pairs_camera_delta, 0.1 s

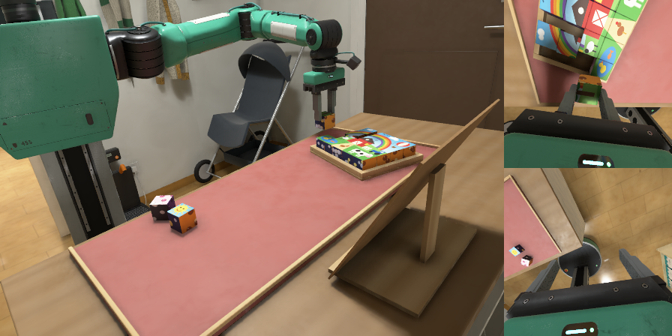R -491 -53 385, 11 91 41, -88 27 -38, 110. L 205 -152 959, 10 91 41, -84 30 -46, 39. Base. Camera 385, -11 -91 -41

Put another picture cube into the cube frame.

R: position x=+0 y=+0 z=+0 rotation rx=+0.0 ry=+0.0 rz=-0.1 | L: position x=+34 y=+1 z=+3 rotation rx=+1.4 ry=+7.9 rz=+3.3 grip=-4 | base forward=+0 left=+0 turn_left=+0.0
